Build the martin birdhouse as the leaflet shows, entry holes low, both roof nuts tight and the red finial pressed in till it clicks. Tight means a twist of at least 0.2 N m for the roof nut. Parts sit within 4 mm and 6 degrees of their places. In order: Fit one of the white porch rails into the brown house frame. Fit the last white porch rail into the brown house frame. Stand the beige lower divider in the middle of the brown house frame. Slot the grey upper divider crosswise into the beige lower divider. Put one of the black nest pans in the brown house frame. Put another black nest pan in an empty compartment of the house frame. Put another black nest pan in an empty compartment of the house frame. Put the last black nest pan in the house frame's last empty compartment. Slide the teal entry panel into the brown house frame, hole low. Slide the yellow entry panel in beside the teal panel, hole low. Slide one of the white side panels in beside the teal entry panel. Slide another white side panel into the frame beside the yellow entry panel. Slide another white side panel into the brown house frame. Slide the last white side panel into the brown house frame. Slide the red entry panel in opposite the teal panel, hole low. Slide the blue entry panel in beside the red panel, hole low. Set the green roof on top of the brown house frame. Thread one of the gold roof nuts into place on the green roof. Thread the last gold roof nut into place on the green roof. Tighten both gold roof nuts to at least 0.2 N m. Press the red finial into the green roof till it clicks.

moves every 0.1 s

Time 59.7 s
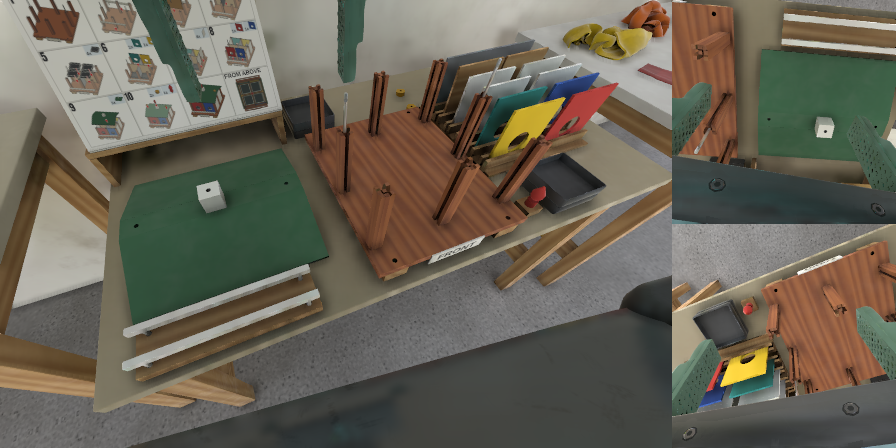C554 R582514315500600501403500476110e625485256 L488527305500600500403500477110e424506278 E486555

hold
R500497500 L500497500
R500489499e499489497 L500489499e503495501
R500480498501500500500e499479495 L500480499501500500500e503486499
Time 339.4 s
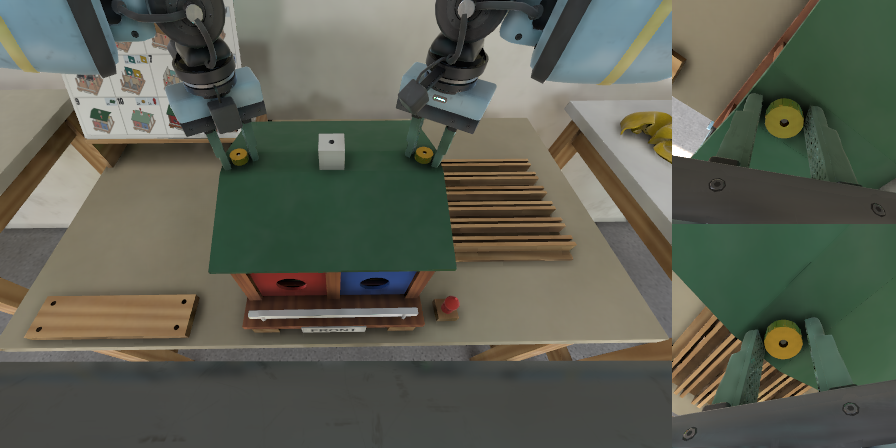C555 R538578338499600499410500543035e599521293 L462579338500600500584500554035e401512291 E500556

R499500500500442500500 L501499499500444500500e505489498
R499500500500442500500 L501500500500443500500
R500500500500442499500e499503501 L500500500500444501500
R500500500500445500465 L500500500500448501465
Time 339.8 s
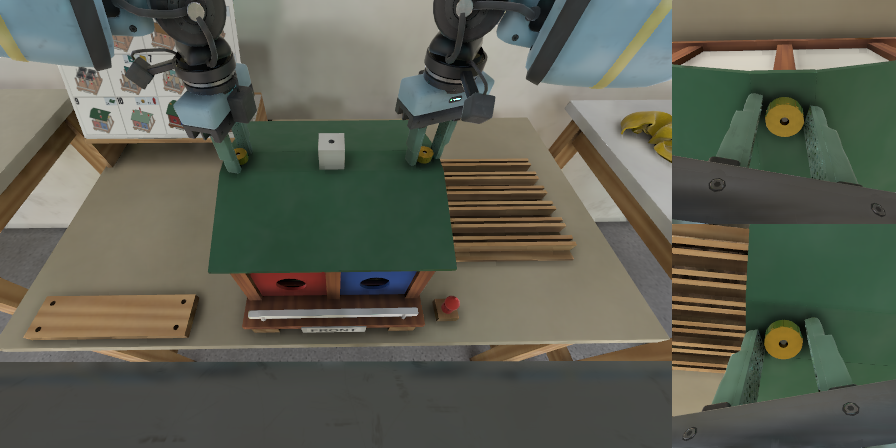C555 R538578338500600499409500458034e599524294 L462578338500600500515500599035e403507290 E500556

R499500500500466500500 L500500499500467500500
R500500500500488500500
hold
R500500500500505500500 L500500499500504500500
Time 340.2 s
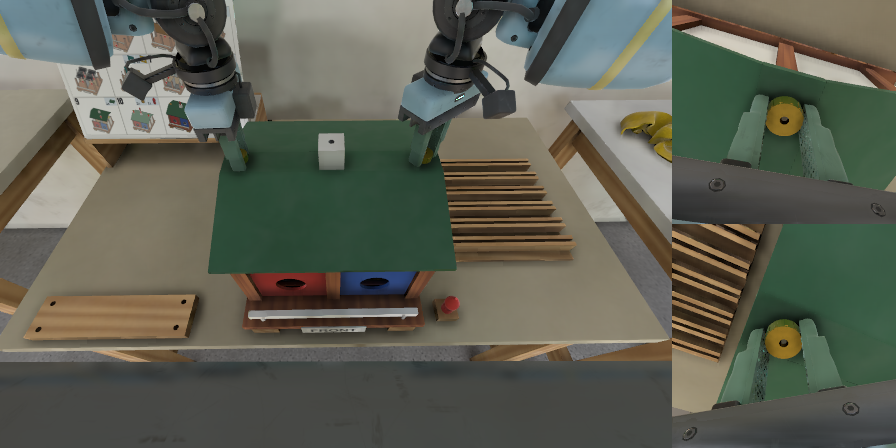C555 R538578338500600499419500441026e599524294 L462578338500600500496500600026e404505290 E500556

R500501500500525500500 L500500499500524500500
R500501500500547500500e500495499 L499500499500546500500
R500501500500556500500 L499500499500555500500
R500501500500558500500 L499500500499556500500
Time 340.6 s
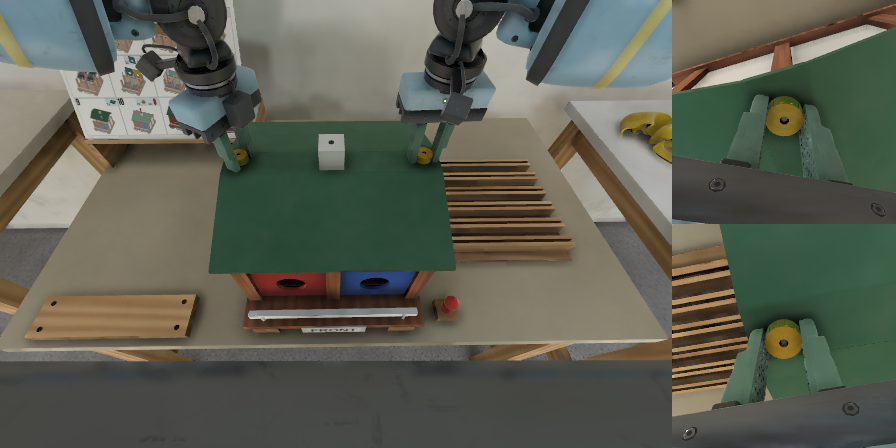C555 R538578338500600499400500496026e599523294 L462579338500600501549500587026e402509291 E500556

R500501500500558500500e500493499 L499500500499557500500e497509502
R500501500500558500500 L500500500500556500500
R500501499500558500500 L500500501500555500500
R500501499499558500500e500494499 L500500501499556500500
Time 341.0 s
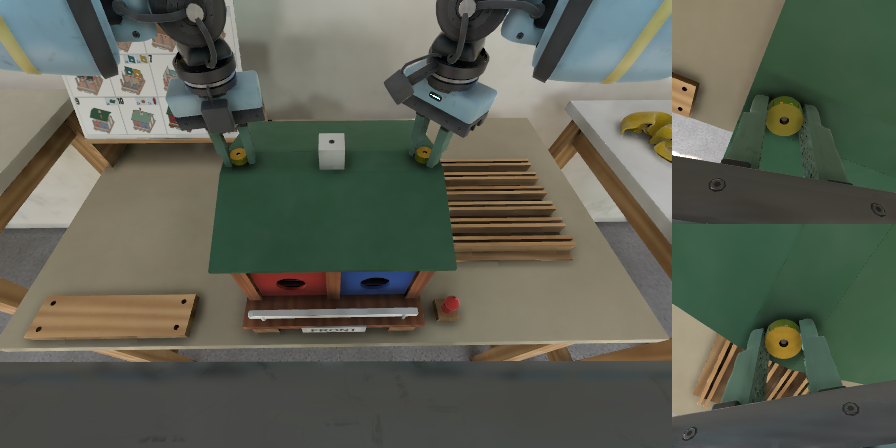C555 R538578338499600499434500575026e599520293 L462578337500600500598500520026e401513292 E500556

R500501499499558500500 L500500501499556500500
R499501499500558500500 L501500501500555499500e499507502
R499501499500558500500 L501500501500555499500
R499501499499558500500e498491498 L501500501500556499500
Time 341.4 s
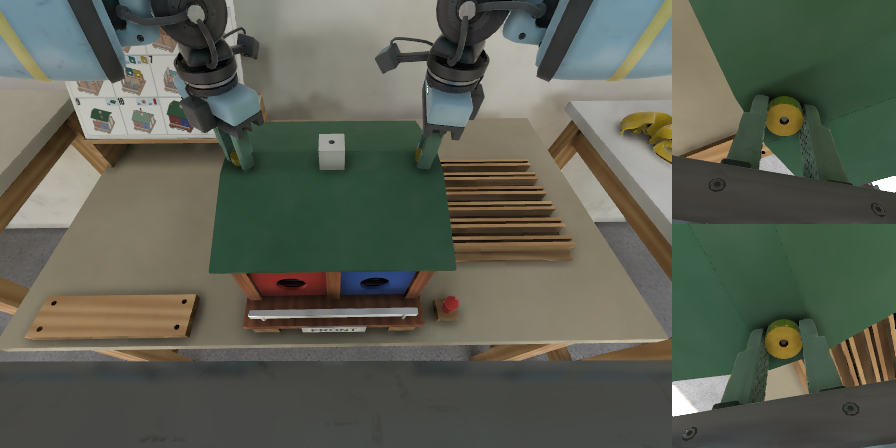C555 R538578338499600500528500596026e599518292 L462579338499600500572500431026e400516292 E500556

R499501499499558500500 L502500501500556499500e499505501
R499501500500558500500 L502500501500556499500
R499501500500558500500 L502500500499556499500
R499501500500558500500 L502500500499556499500
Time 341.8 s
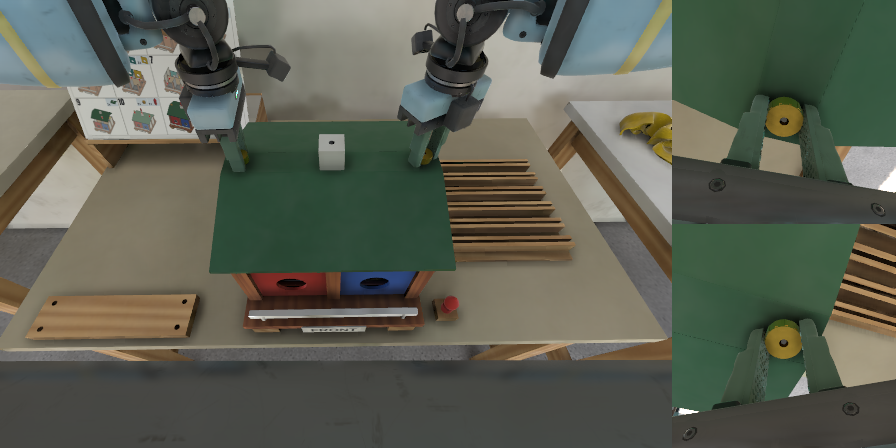C555 R538579338499600500587500549026e598514292 L462579338499600500506500400026e400520293 E500556

R499501500500558500500 L502500500499556499500e499505501
R499501500500558500500e497490497 L502500500499556499500
R500501500500557500500 L502500499499555499500
R500501500500556500500 L502500499499554499500
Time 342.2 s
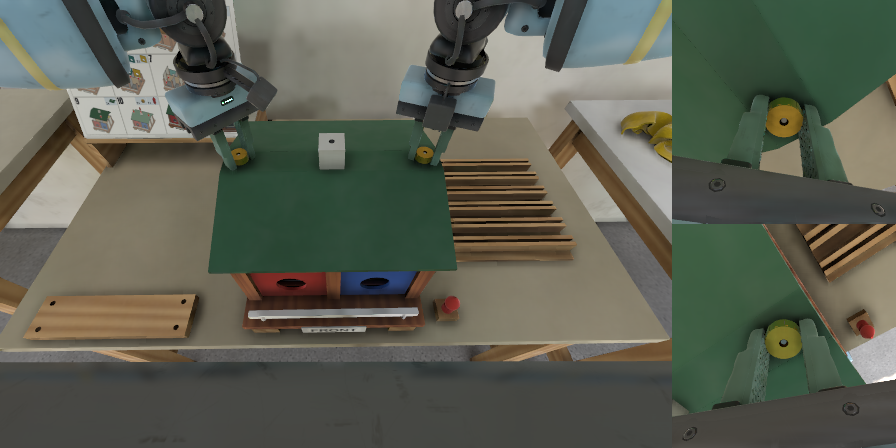C555 R538578338500600501589500454026e596509291 L462578338499600500422500437025e399521293 E500556

R500501500500549500500 L502500499499547500500
R500501500500541500500e495491498 L502500499499541500500e501501499
R500501500500537500500 L501500499499538500500
R500501500500537500500 L501500499500537500500
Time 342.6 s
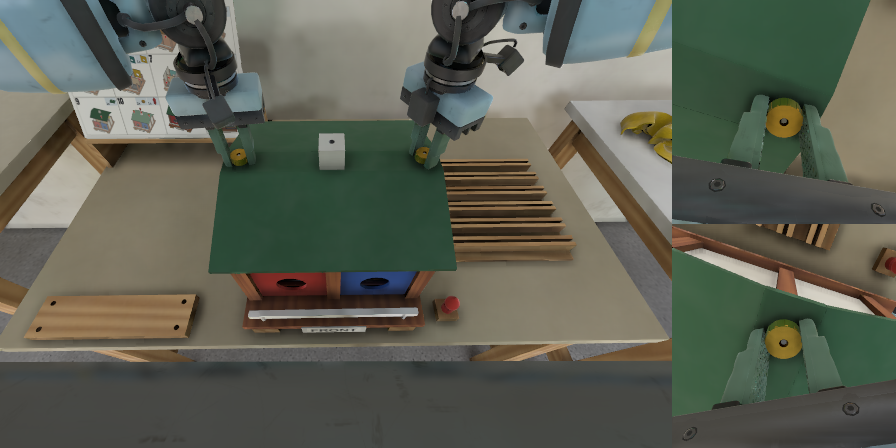C555 R538578338500600500545500411026e594506290 L462579338500600501400500494026e399523293 E500556

R500501500500537500500 L501500499500537500500
R500501500500537500500 L501500499499537500500
R501500500500537500500 L501500500499538500500
R501500500500534500500e495491498 L501500500500535500500e499500501
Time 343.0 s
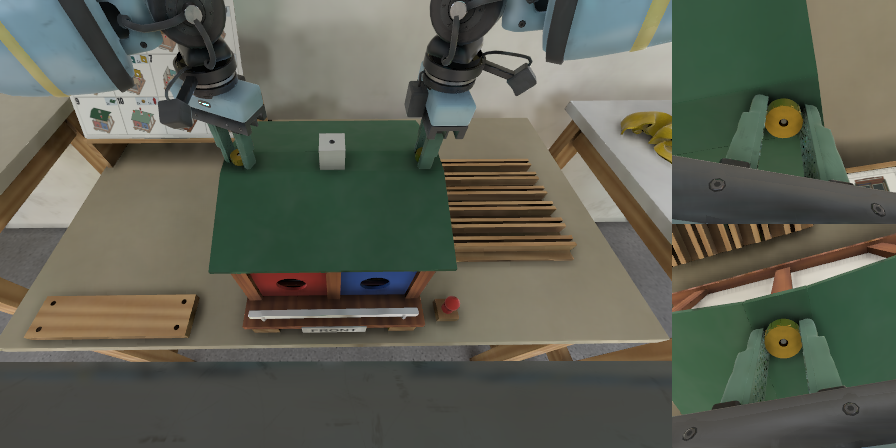C555 R538578338500600500491500400026e593504290 L462579337500600500412500548026e399525294 E500556

R501500500500522500500 L501500500500522500500
L501500499
R500500500500502500500
L501500499500501500500
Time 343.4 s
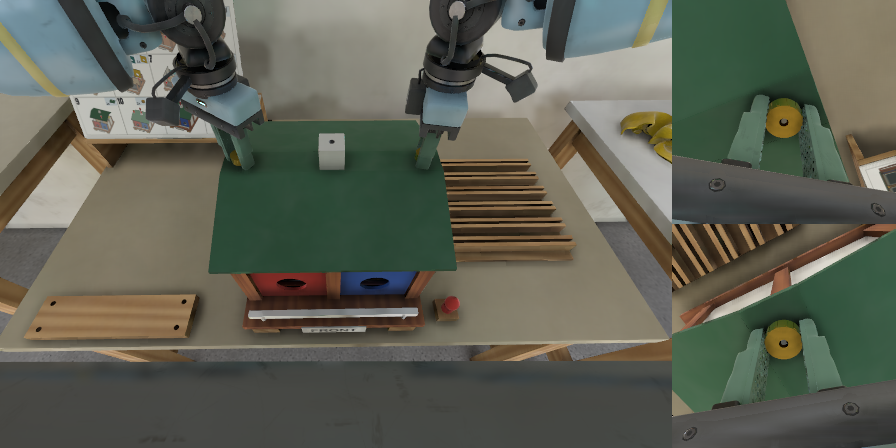C555 R538578338501600500479500402026e591502289 L462579338500600500419499558025e398525294 E500556

R500500500500503500500 L501500499500503500500
R500500500500513500500 L501500499500513500500
R501500500500522500500 L501500499500522500500
R501500500500517500500 L501500500500518500500
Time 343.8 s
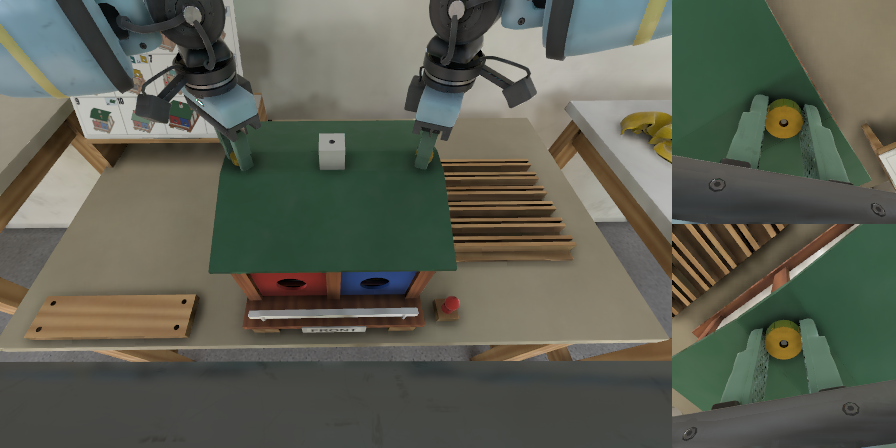C555 R538578338501600500462500407027e591501289 L462579337500600501429499571026e398525294 E500556

hold
hold
R500500500
R500500500500500500519 L501500499500501500519
hold
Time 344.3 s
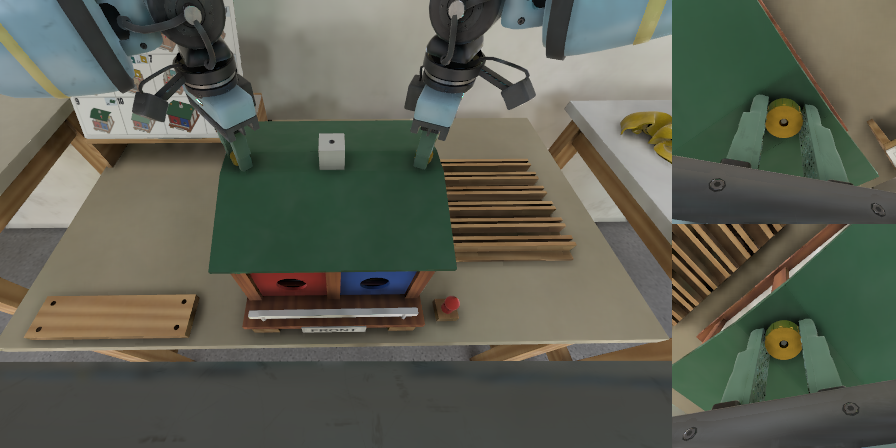C555 R538578338501600499457500410027e591501289 L462579337500600501434499575030e398526294 E500556

hold
hold
R500498500 L500498500
R502488497 L500487500
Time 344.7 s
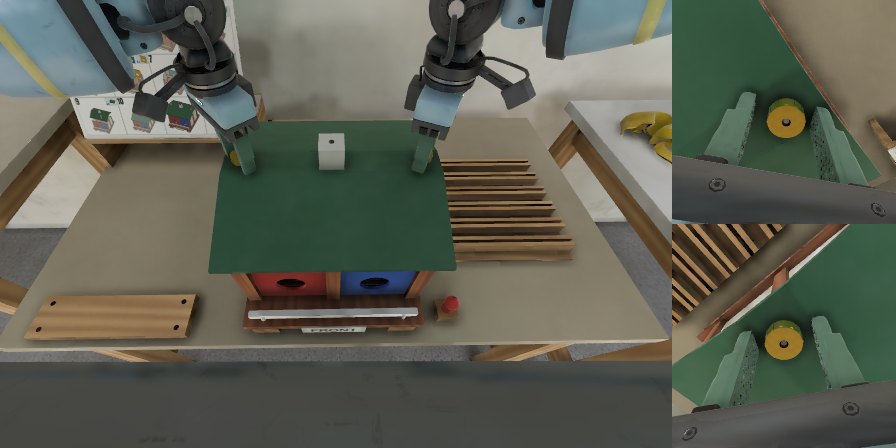C555 R538578338501600499457500410045e591501289 L462578337500600501435499576045e398525294 E500556

R505479492501499502500 L499473500
R512484478501494505500 L495462498
R520494465502489509500e521498488 L490458496e495479492
R524499457502487511500e557510468 L480461492
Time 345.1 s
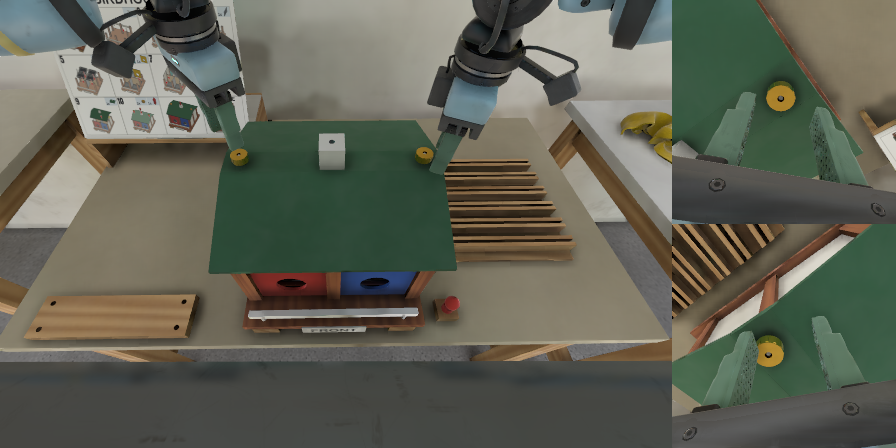C555 R542572329494600501465499406045e601497281 L460563336500600501435499576045e397519292 E500556

R525499453502486512500e566527465 L470467488500498500500
R524501456502486512500e560538465 L473480489499492500500
R522504460502486511505e551538463 L479491492499486500505
R520511464502486511500e541534462 L482497493499483500500
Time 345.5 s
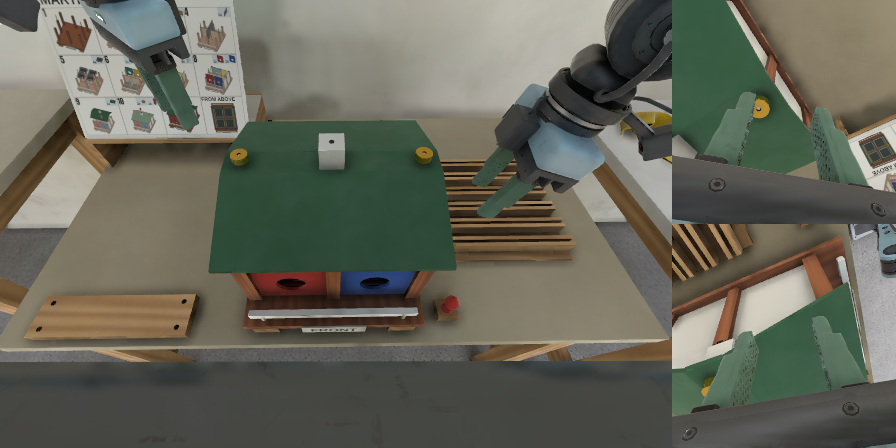C555 R552573310476597502486499401050e628511265 L449554332500600500426500568047e389515285 E500556

R517517467502486511500e531530464 L481497492500483500500
R515529471501491507500 L475498490500483500500
R514540476 L469499488500483500500
R510548483499499500500 L464501487500483501500
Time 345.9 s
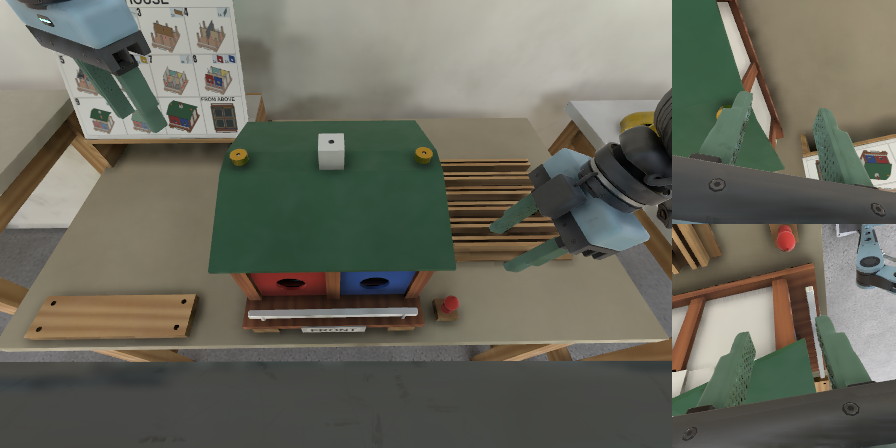C555 R559586297465594500500500400050e639524251 L438553328500600500411500546050e380516278 E500556

R505551490 L462500486500482501500
R502552495 L462500485499482500500
R500549499500500500500e499521508 L462500484499483500500
R499542500e498522508 L462500484500484500500e479505470
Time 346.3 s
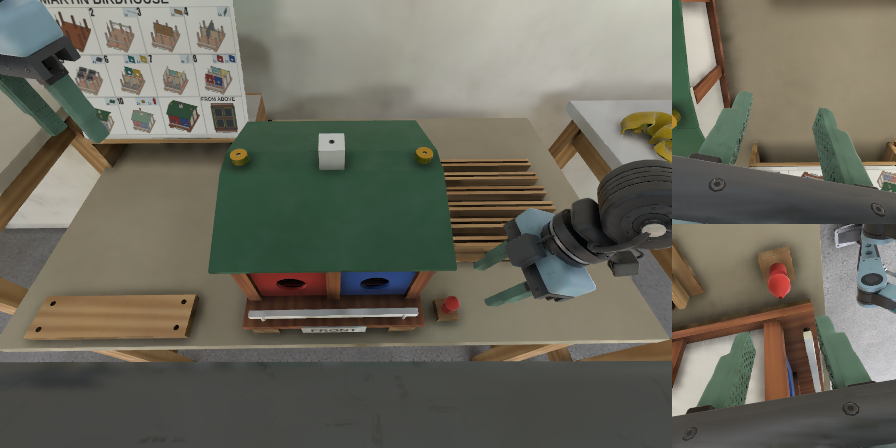C555 R560608294465594499501500400050e639532253 L421552321500600500402500520050e370519267 E500556

R500533500 L462500484500483500500
R500518500 L463499485500483500500
L465501486499485500500
L471499489500487501500
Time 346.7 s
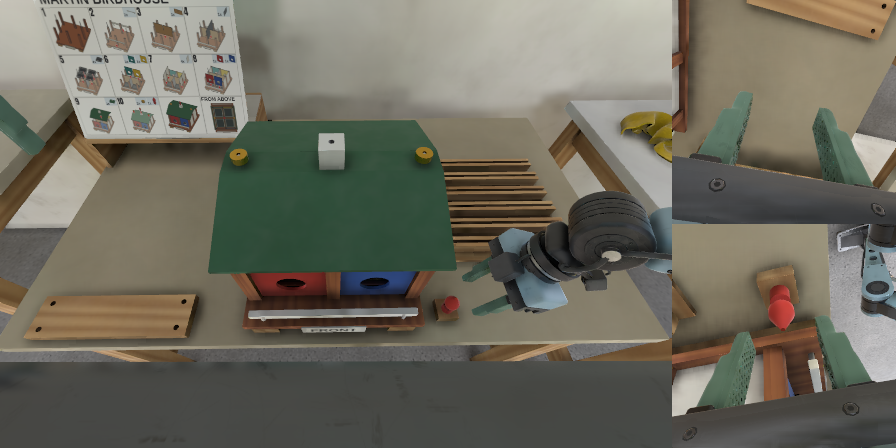C555 R560617294466594499500500400050e639537255 L406553315500600500400500498050e362523254 E500556

L477500491500490501500
L488500495500494500500
hold
L500500500
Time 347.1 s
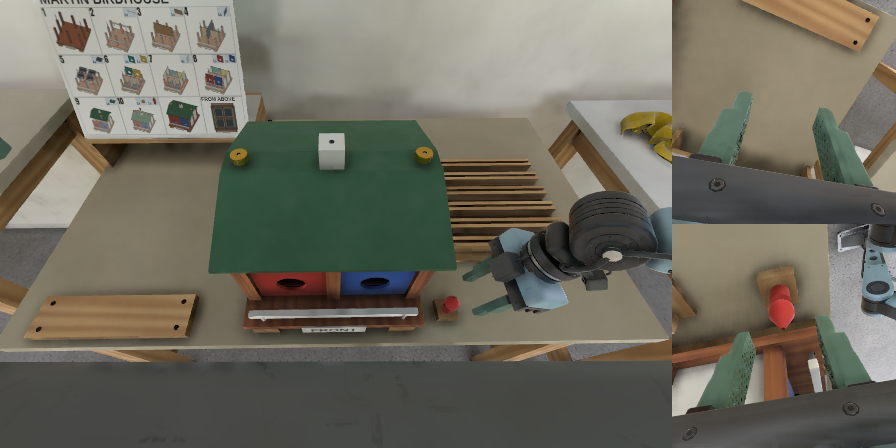C555 R561617294466594500500500400050e639537255 L398553312500600500401500485050e360524250 E500556

hold
R499502500 L500500500
R495511501500500501500
R491521502
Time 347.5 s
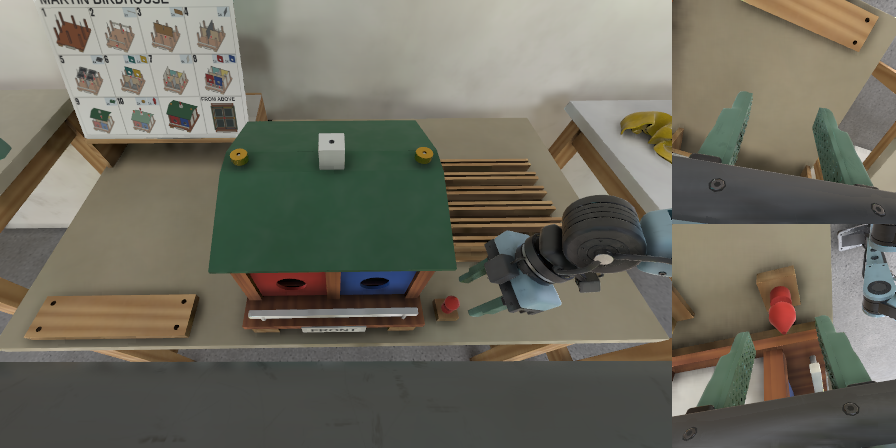C555 R559620294465594500500500400050e638538256 L398553312500600500401500485050e360524250 E500556

R489525501
R490525500e492515513
R492520500
R494514500
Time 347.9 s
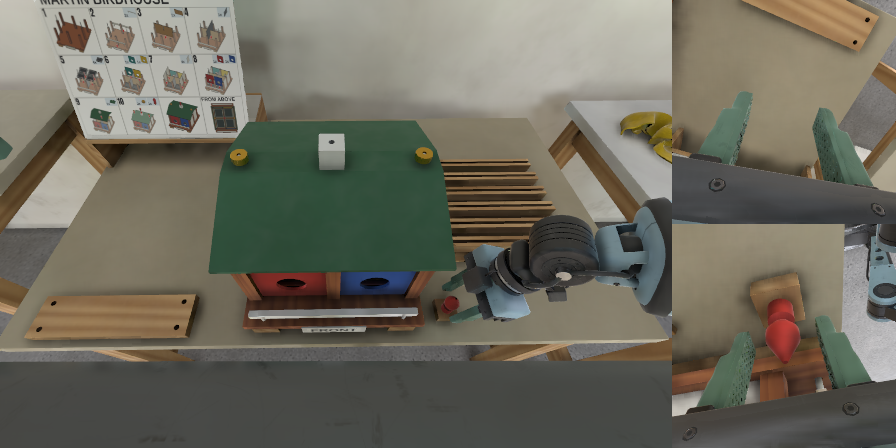C555 R555631295465594500500500400050e634543263 L398553312500600500401500485050e360524250 E500556

R497507500
hold
hold
R500500500500500500460
R500500500500500500460
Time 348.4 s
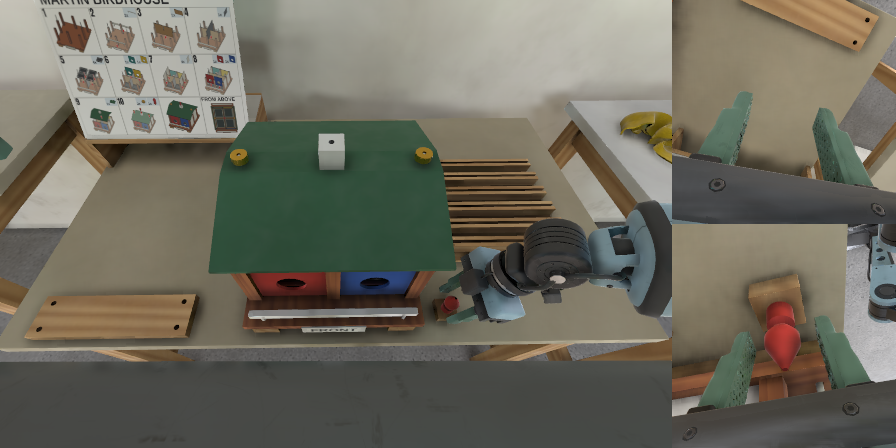C555 R555632295465594500500500400042e634544264 L398553312500600500401500485050e360524250 E500556

R500500500500500500460
R500500500500500500466
hold
hold
R500498500
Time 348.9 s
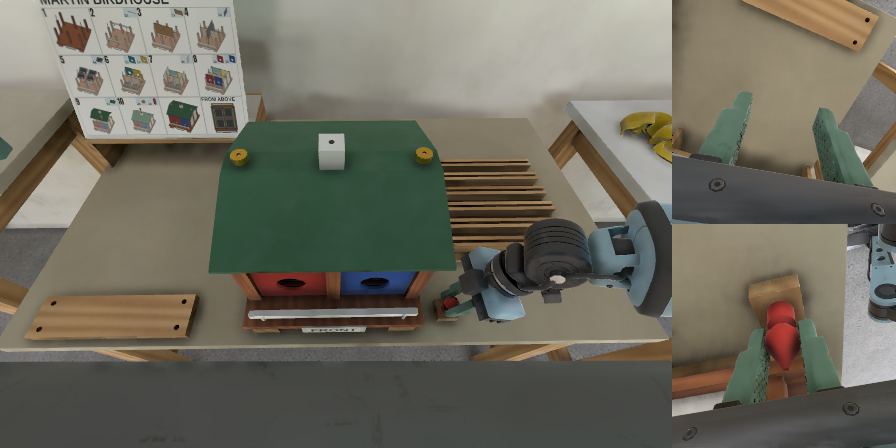C555 R555632294465594500500500400025e634544264 L398553312500600500401500485050e360524250 E500556

R501486500
R501472501
R501461500
R500454500
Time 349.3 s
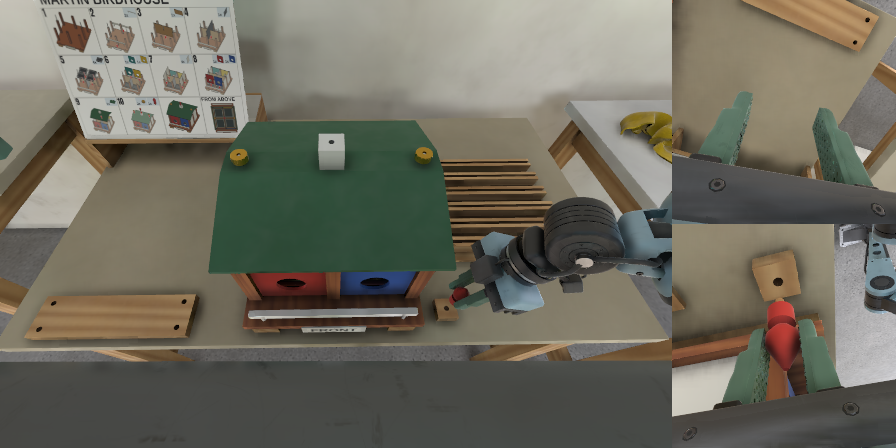C555 R555618295465594500500500400025e636541260 L398553312500600500401500485050e360524250 E500556

R500451500e505481490
R500450501e503480492
R501450501
R500449500
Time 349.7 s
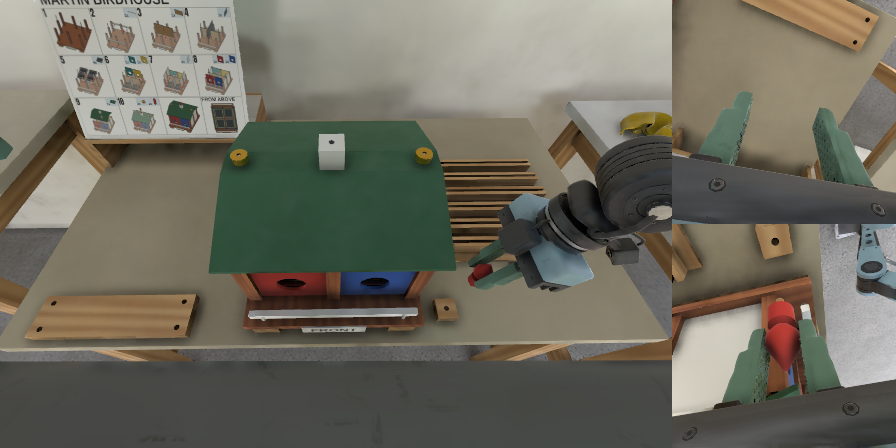C555 R555596295465594500500500400025e638533255 L398553313500600500401500485050e360524250 E500556

R500450500
R500450501500501499500
R499449502e497482500
R496450504e493479505
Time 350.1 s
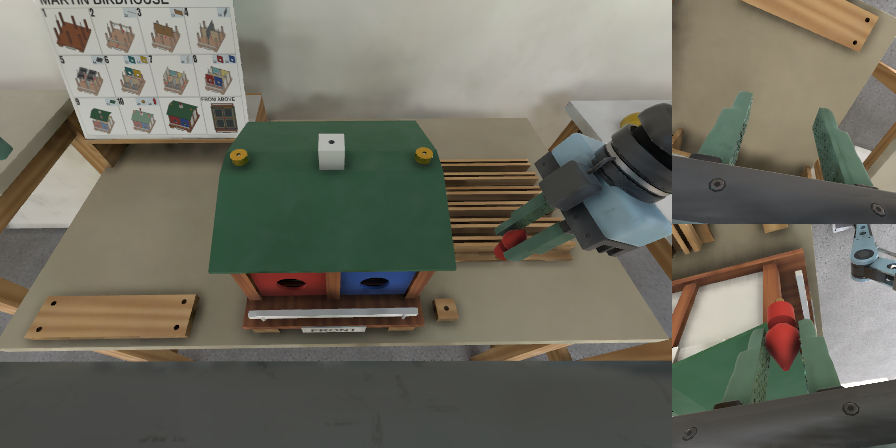C555 R555573295466594500500500400025e638526254 L398553312500600500401500485050e360524250 E500556

R487455510e488476514
R477462517
R468475524
R462488528
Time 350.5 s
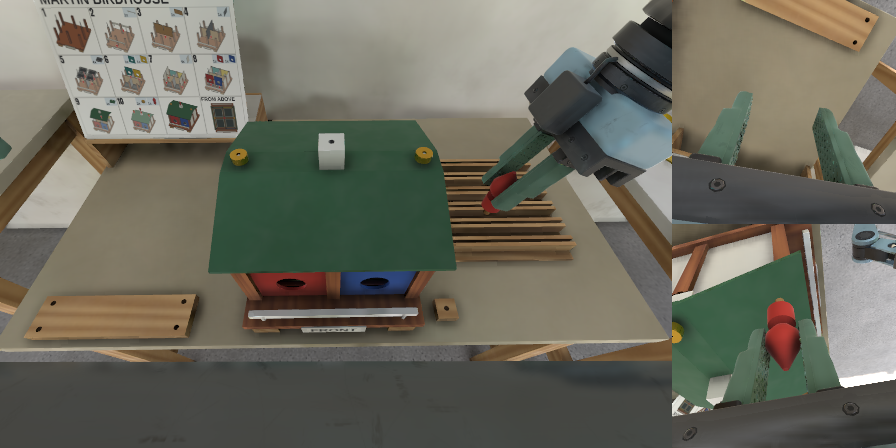C555 R546559302466594500500500400025e630515264 L398553312500600500401500485050e360524250 E500556

R460495530500500501500
R459499531
R459501531e461489532
R459501532
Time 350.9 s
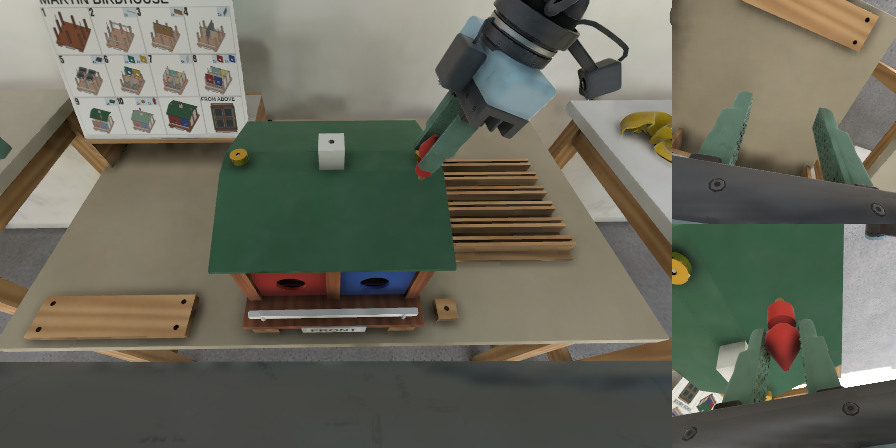C555 R526557317466594499500499400025e614510280 L398553312500600500401500485050e360524250 E500556

R459500532
R459501531
R460501530
R463501528
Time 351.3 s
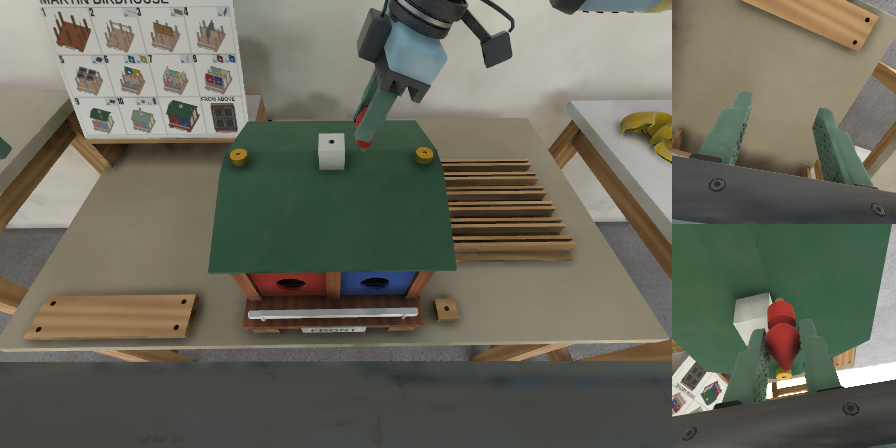C555 R510557329465594499500499400025e595509291 L398553312500600500401500485050e360524250 E500556

R469501524
R476501520
R487501511
hold
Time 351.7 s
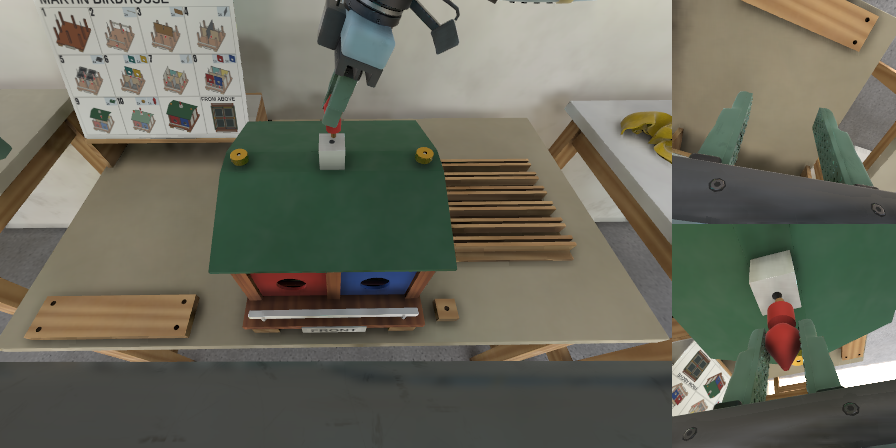C555 R500557338465594500500500400025e582510296 L398553312500600500401500485050e360524250 E500556

R501500501
hold
hold
R499503501
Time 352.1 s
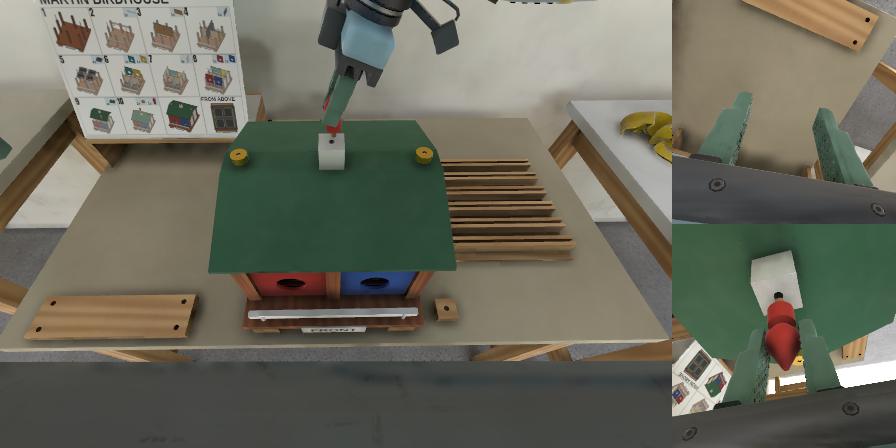C555 R500557338465594500500500400025e582510296 L398553312500600500401500485050e360524250 E500556

R498506501501500501500
R498506501
R500505500
R500505500
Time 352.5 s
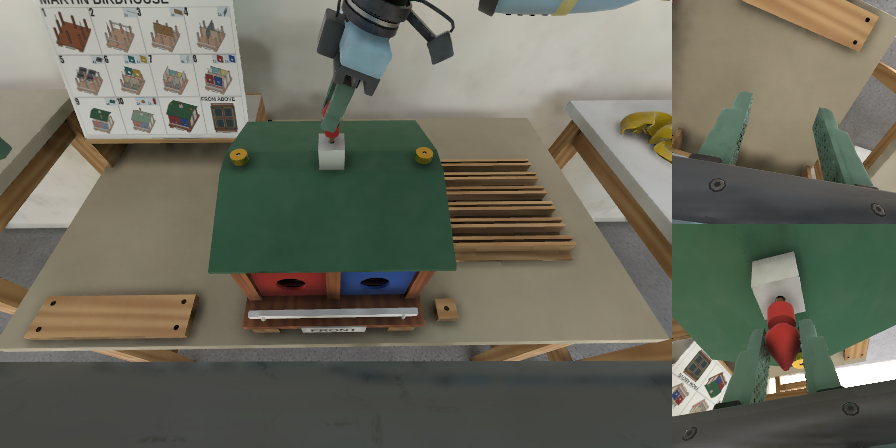C555 R499560338464593501500501400025e582511297 L398553312500600500401500485050e360524250 E500556

R500506500
R500506500
R500507500
R500506500
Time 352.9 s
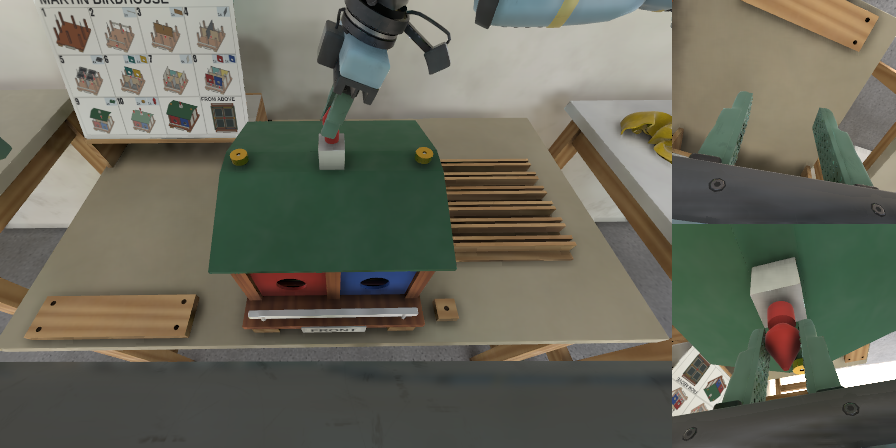C555 R499563338464593501500501400025e583513297 L398553312500600500401500485050e360524250 E500556

R501506500
R501504500
R501504500
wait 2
R501502500
R501500500
R501498500
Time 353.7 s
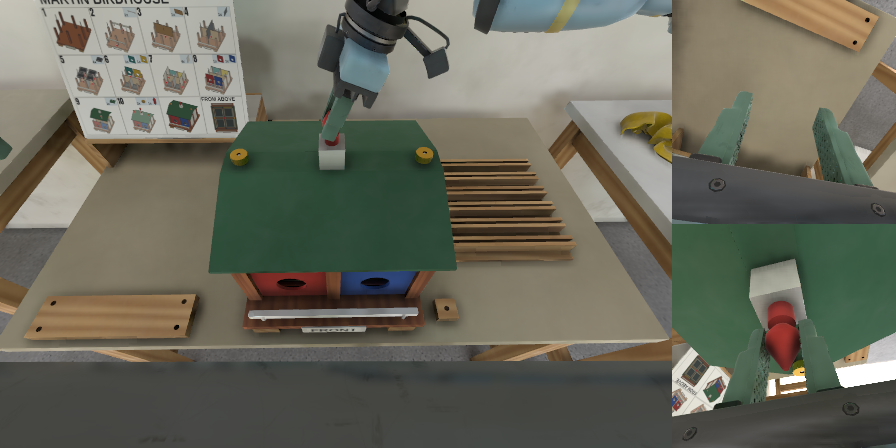C555 R499563338464593501500501400025e583513297 L398553312500600500401500485050e360524250 E500556

R501497500
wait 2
R501498500
R501499500500500499525
hold
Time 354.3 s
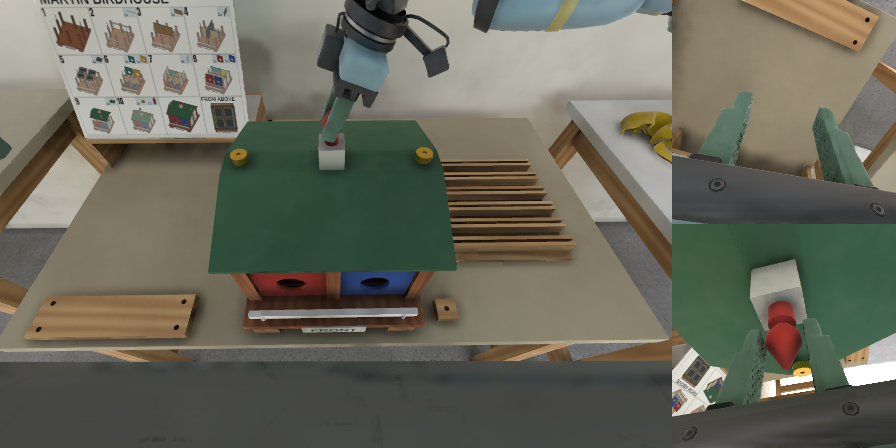C555 R499563338465594501500501400039e583513297 L398553312500600500401500485050e360524250 E500556

hold
hold
R501499500
R505488500
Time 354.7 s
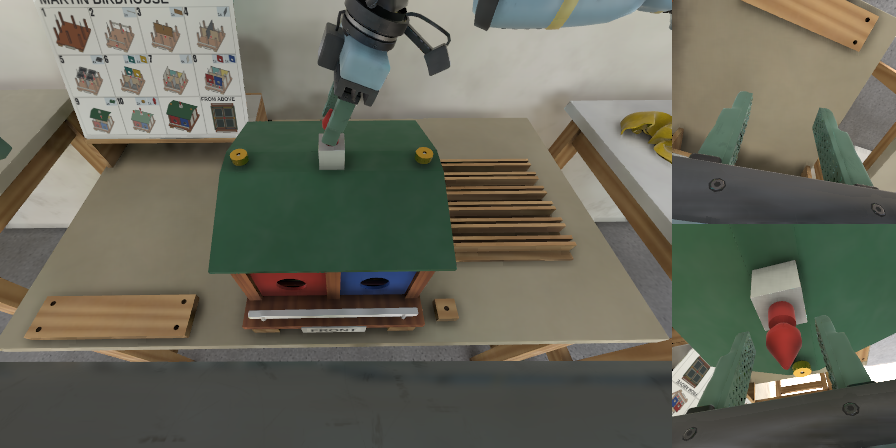C555 R500562338465594500500500400050e583513297 L398553312500600500401500485050e360524250 E500556

R511476500
R520471498
R529471495
R538478492
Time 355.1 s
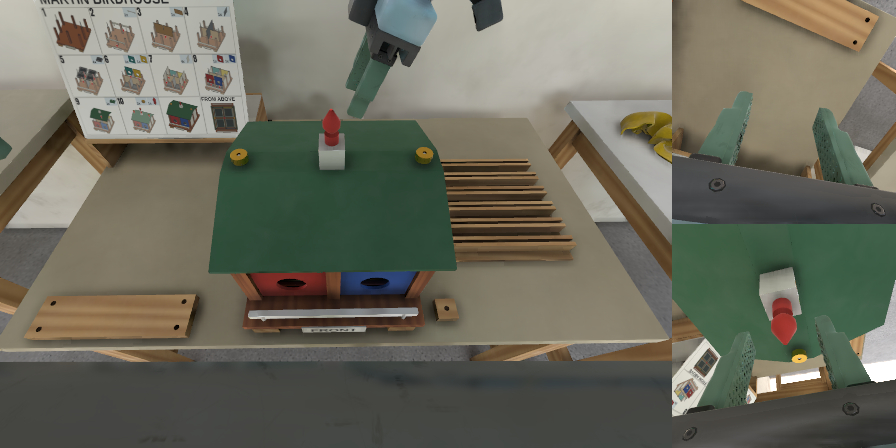C555 R510550336465594501500501400050e589508293 L398553312500600500401500485050e360524250 E500556

R545488489
R547496488
R547498487e539502478
R547499487e537502476
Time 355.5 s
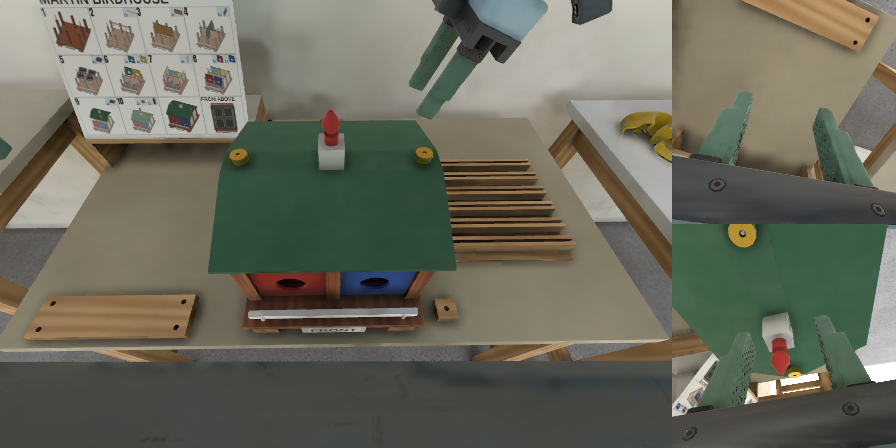C555 R530548331465593501500501400050e606508284 L398553312500600500401500485050e360524250 E500556

R547500487
R545500487
R542500489
R535500491
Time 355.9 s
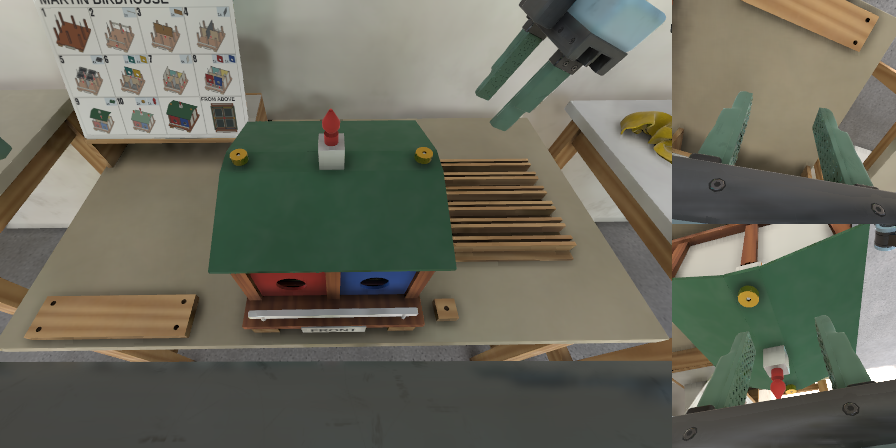C555 R550548325464593501500501400050e621512274 L398553312500600500401500485050e360524250 E500556

R526500492
R514500496
hold
R500500500
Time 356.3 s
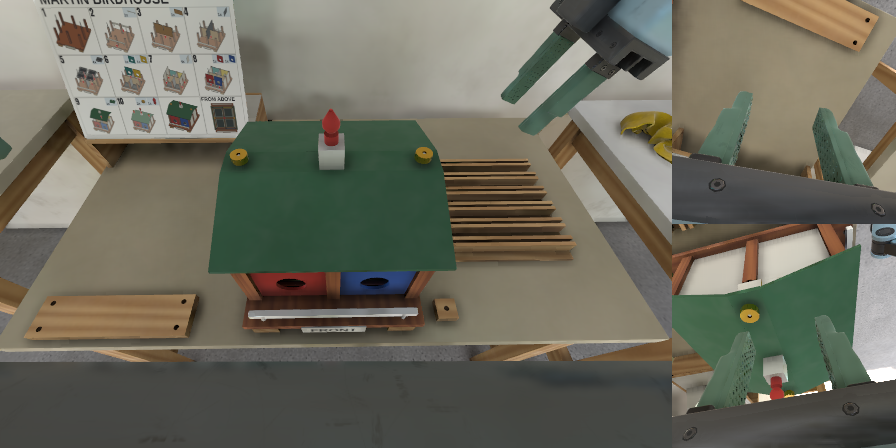C555 R555548323464593501500501400050e626514269 L398553312500600500401500485050e360524250 E500556

hold
hold
hold
hold
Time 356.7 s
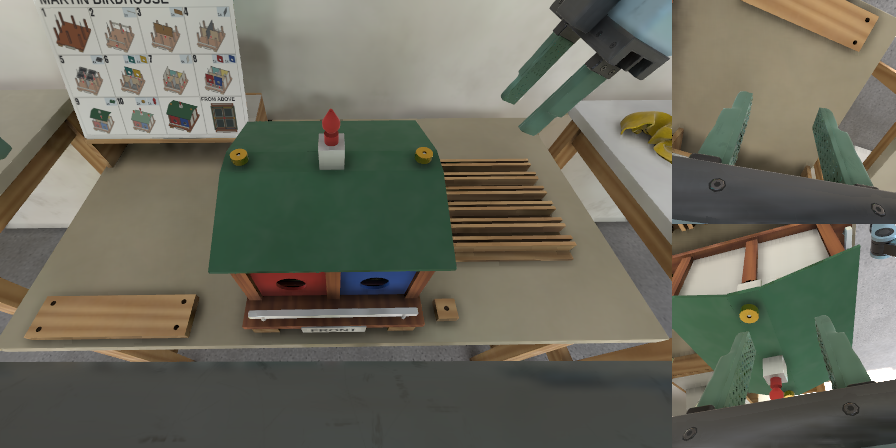C555 R555548323465594500500500400050e625514269 L398553312500600500401500485050e360524250 E500556

hold
hold
hold
hold
